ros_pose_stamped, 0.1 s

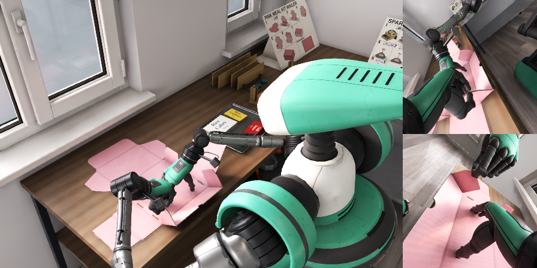R 499 0 14, 2 2 -100, 20 98 2, 96, tips 15 -12 122, 21 106 124, 4 109 125, -13 107 121, -28 104 102. L 444 114 84, 0 -7 -100, -6 100 -7, 0, tips 17 -37 106, 18 -57 108, 7 -43 65, -10 -40 58, -22 -39 53. Base. Camera -190 661 998, 53 -60 -60, -75 -66 -1
right_pose: {position: {x: 0.4987, y: -0.0004, z: 0.0144}, orientation: {x: 0.102, y: 0.995, z: 0.012, w: 0.008}}
right_gripper: {position: 0.0960}
right_thumb: {thumb_x: 0.0152, thumb_y: -0.0120, thumb_z: 0.1224}
right_index: {index_x: 0.0209, index_y: 0.1062, index_z: 0.1240}
right_middle: {middle_x: 0.0040, middle_y: 0.1089, middle_z: 0.1245}
right_ring: {ring_x: -0.0130, ring_y: 0.1070, ring_z: 0.1213}
right_little: {little_x: -0.0280, little_y: 0.1044, little_z: 0.1022}
left_pose: {position: {x: 0.4441, y: 0.1136, z: 0.0844}, orientation: {x: -0.028, y: 0.999, z: -0.036, w: 0.001}}
left_gripper: {position: 0.0000}
left_thumb: {thumb_x: 0.0172, thumb_y: -0.0374, thumb_z: 0.1056}
left_index: {index_x: 0.0184, index_y: -0.0574, index_z: 0.1075}
left_middle: {middle_x: 0.0067, middle_y: -0.0433, middle_z: 0.0647}
left_ring: {ring_x: -0.0096, ring_y: -0.0402, ring_z: 0.0585}
left_little: {little_x: -0.0216, little_y: -0.0392, little_z: 0.0531}
base: {forward: 0.0000, left: 0.0000, turn_left: 0.000}

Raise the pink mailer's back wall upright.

right_pose: {position: {x: 0.4962, y: -0.0026, z: -0.0010}, orientation: {x: 0.099, y: 0.995, z: 0.004, w: -0.001}}
right_gripper: {position: 0.0892}
right_thumb: {thumb_x: 0.0153, thumb_y: -0.0074, thumb_z: 0.1233}
right_middle: {middle_x: 0.0060, middle_y: 0.1086, middle_z: 0.1255}
right_ring: {ring_x: -0.0130, ring_y: 0.1072, ring_z: 0.1212}
right_little: {little_x: -0.0279, little_y: 0.1045, little_z: 0.1023}
left_pose: {position: {x: 0.4896, y: 0.1147, z: 0.1001}, orientation: {x: -0.028, y: 0.999, z: -0.036, w: -0.002}}
left_gripper: {position: 0.0108}
left_thumb: {thumb_x: 0.0172, thumb_y: -0.0283, thumb_z: 0.1056}
left_index: {index_x: 0.0174, index_y: -0.0674, index_z: 0.1075}
left_middle: {middle_x: 0.0067, middle_y: -0.0433, middle_z: 0.0707}
left_ring: {ring_x: -0.0096, ring_y: -0.0391, ring_z: 0.0615}
left_little: {little_x: -0.0206, little_y: -0.0392, little_z: 0.0551}
